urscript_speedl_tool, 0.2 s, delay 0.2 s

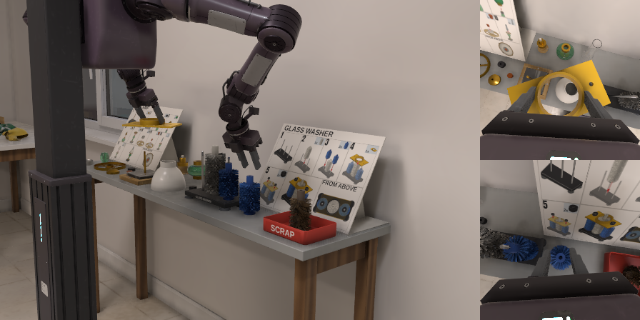R 37 323 1670, 30 87 39, 80 -1 -60, 38. L -326 221 2022, 32 87 37, 76 0 -65, 93. Base. Camera 1221, 0 18 98, 100 -1 0

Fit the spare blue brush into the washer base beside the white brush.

speedl(in_tool([0.000, 0.000, 0.000, 0.00, 0.00, 0.00]), a=5) # right
rq_move(168) # right
speedl(in_tool([0.000, 0.000, 0.000, 0.00, 0.00, 0.00]), a=5) # left
rq_move(74) # left
set_base([0.000, 0.000, 0.00])
